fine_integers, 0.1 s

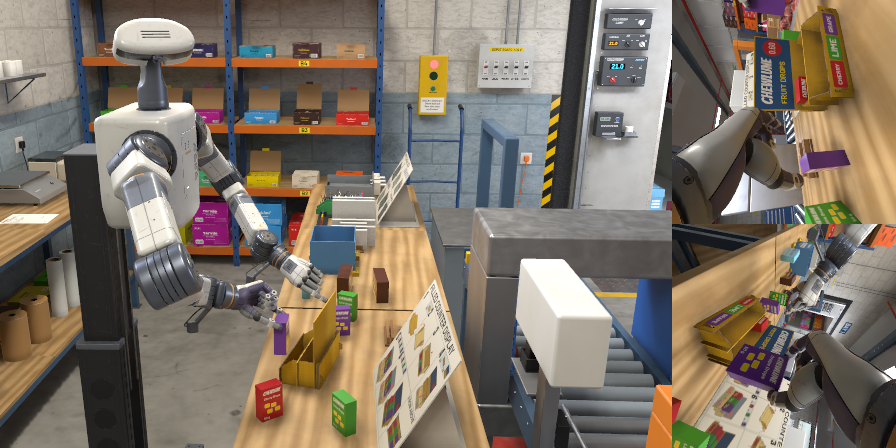R 354 -134 199, 86 -7 -50, 8 100 0, 34, tips 15 12 124, 15 78 125, 6 45 62, -10 42 56, -22 42 51. L 441 169 131, 74 12 -67, -30 94 -17, 52, tips 15 -1 124, 15 -92 126, 6 -44 74, -10 -40 66, -21 -39 59. Base. Camera 500 -1611 890, -1 96 -29, 100 1 1
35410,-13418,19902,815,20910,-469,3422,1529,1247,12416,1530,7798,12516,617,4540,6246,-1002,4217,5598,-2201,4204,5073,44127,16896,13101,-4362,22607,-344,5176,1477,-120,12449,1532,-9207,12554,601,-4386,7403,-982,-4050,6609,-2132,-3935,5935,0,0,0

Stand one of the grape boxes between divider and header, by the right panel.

37970,-9221,18398,1928,20804,-1163,1919,1532,2139,12348,1598,6954,12426,620,4542,6238,-1014,4236,5588,-2165,4206,5059,45112,19351,13207,-6421,22413,1805,5214,1484,-130,12452,1532,-9280,12553,603,-4383,7328,-988,-4020,6537,-2093,-3898,5901,1,19,4
